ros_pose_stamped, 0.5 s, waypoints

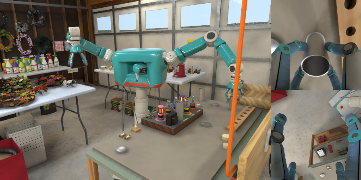R 438 -308 364, 0 0 -100, 0 100 0, 126, tips 0 -73 123, 72 0 123, 0 72 123, -72 0 123. L 141 724 92, 0 1 -100, -17 99 1, 48, tips 0 30 123, 29 0 123, 0 -31 123, -31 0 123. Base. Camera 1596 578 546, -90 -36 -27, -36 93 -4
right_pose: {position: {x: 0.4378, y: -0.3076, z: 0.3638}, orientation: {x: -0.001, y: -1.000, z: 0.002, w: 0.000}}
right_gripper: {position: 0.1261}
right_thumb: {thumb_x: 0.0000, thumb_y: -0.0726, thumb_z: 0.1232}
right_index: {index_x: 0.0724, index_y: 0.0000, index_z: 0.1233}
right_middle: {middle_x: 0.0000, middle_y: 0.0724, middle_z: 0.1233}
right_ring: {ring_x: -0.0724, ring_y: 0.0000, ring_z: 0.1233}
left_pose: {position: {x: 0.1408, y: 0.7242, z: 0.0922}, orientation: {x: -0.083, y: 0.997, z: 0.004, w: 0.002}}
left_gripper: {position: 0.0480}
left_thumb: {thumb_x: 0.0000, thumb_y: 0.0302, thumb_z: 0.1227}
left_index: {index_x: 0.0290, index_y: 0.0000, index_z: 0.1229}
left_middle: {middle_x: 0.0000, middle_y: -0.0312, middle_z: 0.1226}
left_ring: {ring_x: -0.0312, ring_y: 0.0000, ring_z: 0.1227}
base: {forward: 0.0000, left: 0.0000, turn_left: 0.000}

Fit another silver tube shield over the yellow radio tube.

right_pose: {position: {x: 0.4379, y: -0.3077, z: 0.3637}, orientation: {x: -0.001, y: -1.000, z: 0.002, w: 0.001}}
right_thumb: {thumb_x: 0.0000, thumb_y: -0.0725, thumb_z: 0.1232}
right_index: {index_x: 0.0723, index_y: 0.0000, index_z: 0.1233}
right_ring: {ring_x: -0.0723, ring_y: 0.0000, ring_z: 0.1233}
left_pose: {position: {x: 0.1412, y: 0.7231, z: 0.1097}, orientation: {x: -0.083, y: 0.997, z: 0.004, w: 0.002}}
left_gripper: {position: 0.0270}
left_thumb: {thumb_x: 0.0000, thumb_y: 0.0197, thumb_z: 0.1200}
left_index: {index_x: 0.0141, index_y: 0.0000, index_z: 0.1179}
left_middle: {middle_x: 0.0000, middle_y: -0.0168, middle_z: 0.1185}
left_ring: {ring_x: -0.0166, ring_y: 0.0000, ring_z: 0.1185}
